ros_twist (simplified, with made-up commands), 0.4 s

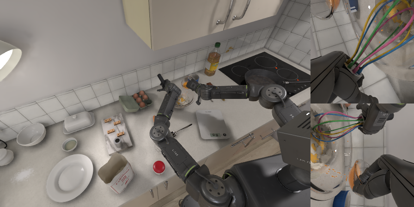R 719 25 122, 63 -37 -68, 66 71 24, 0, tips 15 31 105, 17 43 106, 4 40 103, -10 41 102, -22 46 92. L 780 222 105, 58 62 -53, -70 71 8, 9, tips 13 -2 105, 17 -25 71, 5 -23 65, -7 -20 63, -14 -28 82. Base. Camera 10 398 836, 65 -11 -75, -20 -98 -4

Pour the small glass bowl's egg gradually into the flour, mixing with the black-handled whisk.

right_twist: {linear: {x: -0.005, y: 0.003, z: -0.003}, angular: {x: -0.27, y: -0.16, z: 0.00}}
right_gripper: {position: 0.000}
right_thumb: {thumb_x: 0.000, thumb_y: 0.000, thumb_z: 0.000}
right_index: {index_x: 0.000, index_y: 0.000, index_z: 0.000}
right_middle: {middle_x: 0.000, middle_y: 0.000, middle_z: 0.000}
right_ring: {ring_x: 0.000, ring_y: 0.000, ring_z: 0.000}
right_little: {little_x: 0.000, little_y: 0.000, little_z: 0.000}
left_twist: {linear: {x: 0.000, y: -0.001, z: 0.000}, angular: {x: 0.00, y: 0.00, z: 0.00}}
left_gripper: {position: 0.009}
left_thumb: {thumb_x: 0.000, thumb_y: 0.000, thumb_z: 0.000}
left_index: {index_x: 0.000, index_y: 0.000, index_z: 0.000}
left_middle: {middle_x: 0.000, middle_y: 0.000, middle_z: 0.000}
left_ring: {ring_x: 0.000, ring_y: 0.000, ring_z: 0.000}
left_little: {little_x: 0.000, little_y: 0.000, little_z: 0.000}
cmd_vel: {linear: {x: 0.000, y: 0.000}, angular: {z: 0.000}}
